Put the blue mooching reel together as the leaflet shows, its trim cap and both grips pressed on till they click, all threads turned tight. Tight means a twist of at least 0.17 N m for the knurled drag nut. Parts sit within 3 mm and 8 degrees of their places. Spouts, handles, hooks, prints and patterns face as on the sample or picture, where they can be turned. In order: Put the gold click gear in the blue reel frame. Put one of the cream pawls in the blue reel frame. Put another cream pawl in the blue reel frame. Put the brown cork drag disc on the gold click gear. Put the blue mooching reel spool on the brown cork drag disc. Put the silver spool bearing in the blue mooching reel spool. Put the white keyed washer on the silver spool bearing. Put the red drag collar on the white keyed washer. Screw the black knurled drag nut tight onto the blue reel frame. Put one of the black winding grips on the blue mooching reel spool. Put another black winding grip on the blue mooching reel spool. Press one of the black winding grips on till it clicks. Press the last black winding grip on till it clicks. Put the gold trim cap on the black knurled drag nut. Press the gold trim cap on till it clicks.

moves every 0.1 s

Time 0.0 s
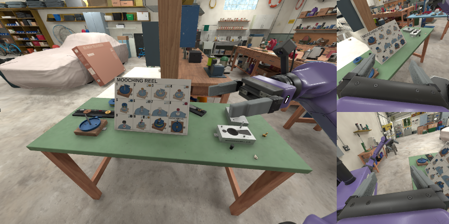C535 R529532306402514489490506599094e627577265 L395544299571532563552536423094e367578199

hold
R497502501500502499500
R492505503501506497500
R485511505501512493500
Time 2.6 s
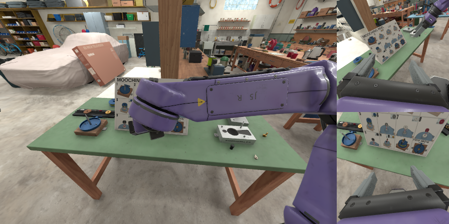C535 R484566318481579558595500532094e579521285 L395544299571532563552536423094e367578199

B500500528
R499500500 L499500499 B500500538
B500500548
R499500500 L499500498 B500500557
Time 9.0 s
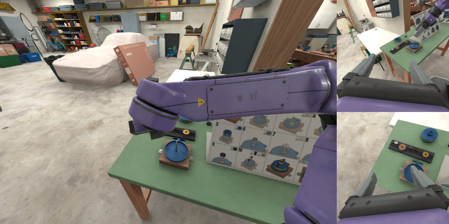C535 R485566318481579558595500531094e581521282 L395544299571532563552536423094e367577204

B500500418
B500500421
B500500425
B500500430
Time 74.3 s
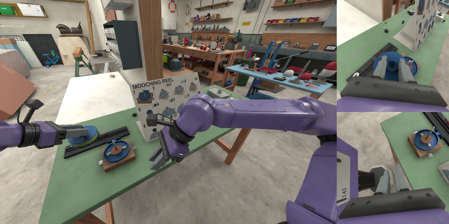C535 R487584295444581485474501597019e601542291 L414580328540559570587500451034e366569214

L502502492500504500500
hold
L500501500
hold
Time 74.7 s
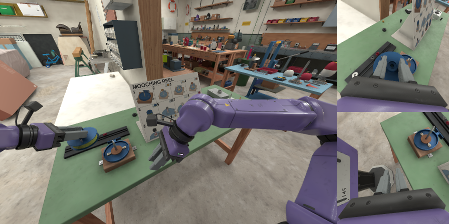C535 R487584295444581485474500597019e601542291 L414581327541559569586500449034e366570212

hold
hold
L513500501
L526501502
L542501503
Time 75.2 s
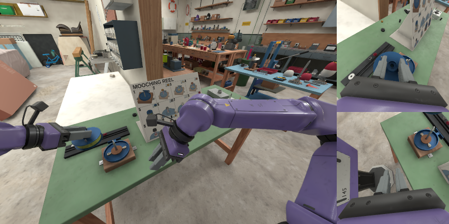C535 R487584295444581485474500597019e601542291 L419581328541559569586500449034e366569214

L549501504500499499500
L550502504
L545503504
L533503503
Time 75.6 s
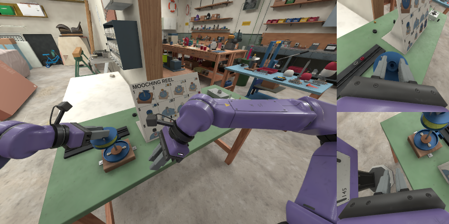C535 R487584295444581485474500597019e601542291 L436582330541559569586499450034e367564221

L522503501
L511505500
L505507499
L502511499
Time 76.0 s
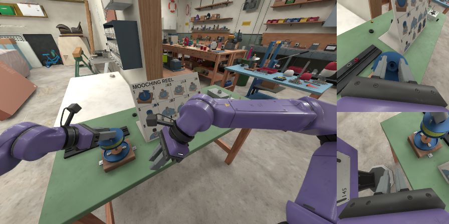C535 R487584295444581485474500597019e601542291 L440585330541559569586499450034e367562225

L501515500e498508500
L500522500
L500527500
L500529499
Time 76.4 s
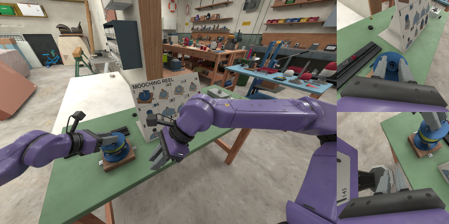C535 R487584295444581485474500597019e601542291 L440593330541559569586499450034e367565225

L500525499
L500519499
L500513499
L500508499
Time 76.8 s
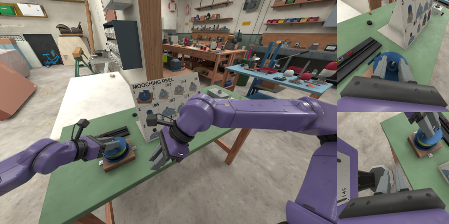C535 R487584295444581485474500597019e601542291 L440599330541559569586499450034e367567225

L500504499
L500502499
hold
hold
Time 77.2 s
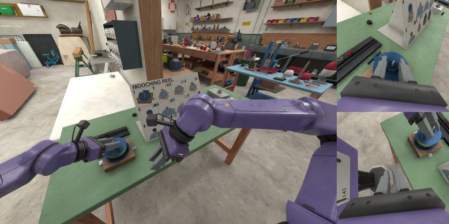C535 R487584295444581485474500597019e601542291 L440600330541559570586499450034e366568225

L500501500500500501510
L500501500500500501507
hold
hold
L500497499
